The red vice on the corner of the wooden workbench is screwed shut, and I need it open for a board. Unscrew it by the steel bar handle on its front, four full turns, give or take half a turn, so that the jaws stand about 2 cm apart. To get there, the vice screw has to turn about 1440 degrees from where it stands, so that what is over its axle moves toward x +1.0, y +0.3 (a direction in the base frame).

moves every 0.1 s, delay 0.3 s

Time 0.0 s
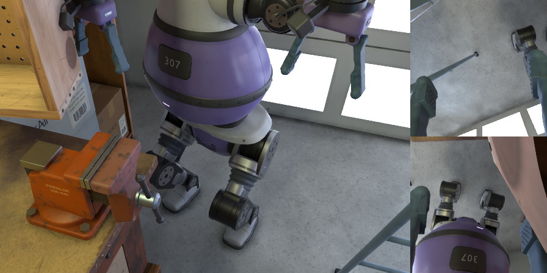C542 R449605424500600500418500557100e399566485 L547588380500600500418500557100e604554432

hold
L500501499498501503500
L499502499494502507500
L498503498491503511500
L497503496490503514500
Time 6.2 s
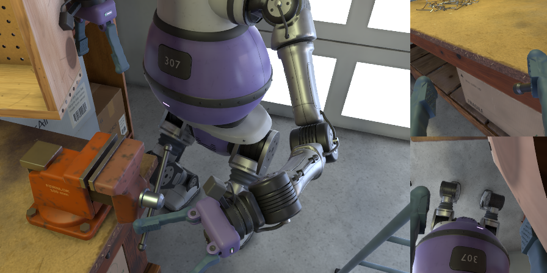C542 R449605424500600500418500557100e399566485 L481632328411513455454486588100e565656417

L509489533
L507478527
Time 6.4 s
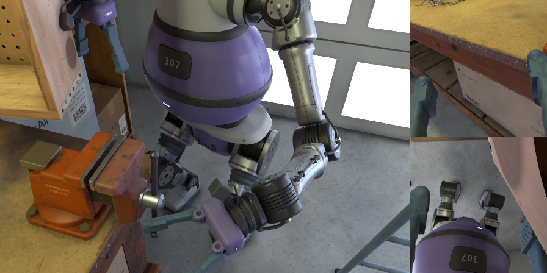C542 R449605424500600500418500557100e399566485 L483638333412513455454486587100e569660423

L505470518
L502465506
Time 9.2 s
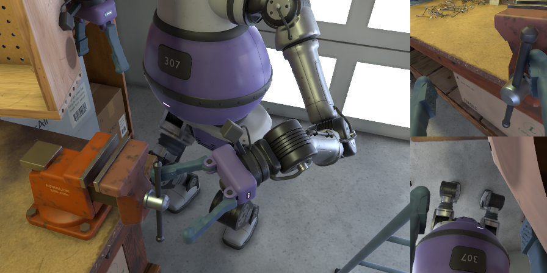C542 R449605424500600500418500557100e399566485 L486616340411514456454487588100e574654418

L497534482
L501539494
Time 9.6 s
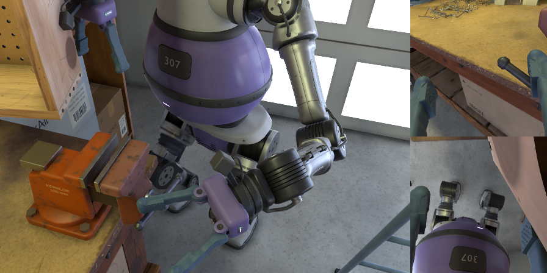C542 R449605424500600500418500557100e399566485 L482621328411513456455487588100e566652413

L508528526
L509516533
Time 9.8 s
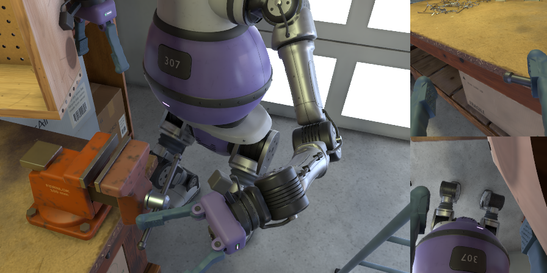C542 R448605424500600500418500557100e399566485 L482628326411513456454486588100e565654415

L510504535
L509491533
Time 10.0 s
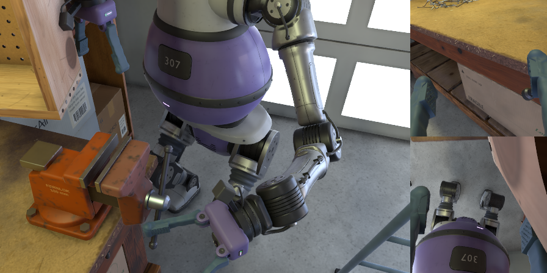C542 R449605424500600500418500557100e399566485 L484635329412513455454486588100e568658420

L507479529
L505470519e509496500
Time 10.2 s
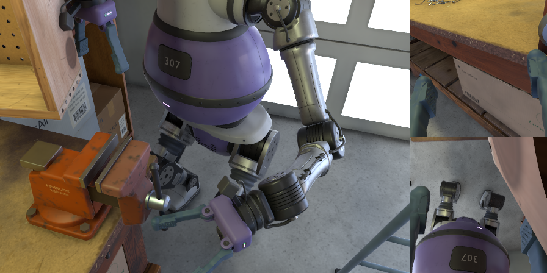C542 R449605424500600500418500557100e399566485 L486638336412513455453486587100e572661425

L502466508
L500465495
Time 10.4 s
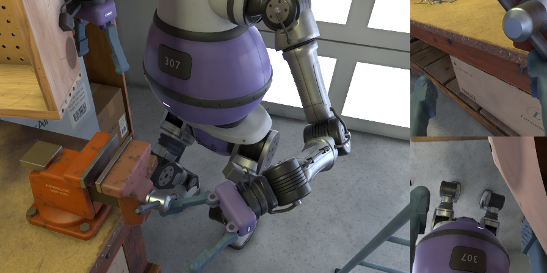C542 R449605424500600500418500557100e399566485 L489637343412513455453486587100e577662429

L498467486
L495476480
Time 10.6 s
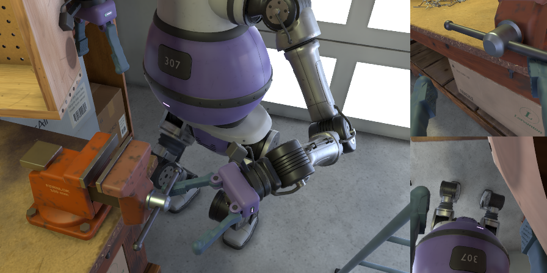C542 R449605424500600500418500557100e399566485 L490630347412514455453487587100e579661429

L495484478
L496492481
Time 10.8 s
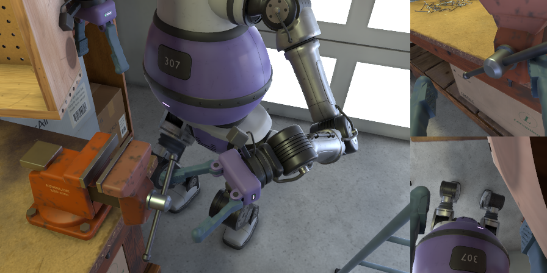C542 R449605424500600500418500557100e399566485 L489623346412514455453487588100e579658425

L498497485
L499499491
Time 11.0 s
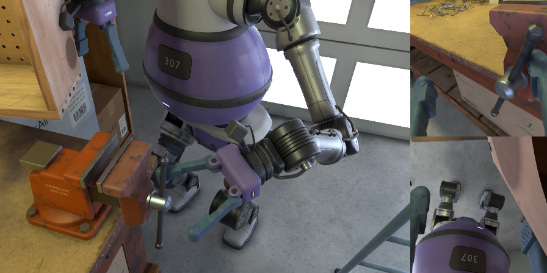C542 R448605424500600500418500557100e399566485 L488617342412514455454487588100e577655420

hold
L501501498
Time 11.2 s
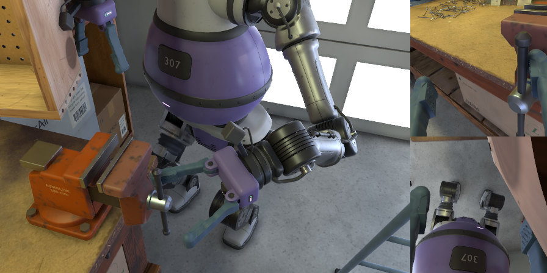C542 R448605424500600500418500557100e399566485 L487615338411514456454487588100e574653417

hold
L502502499
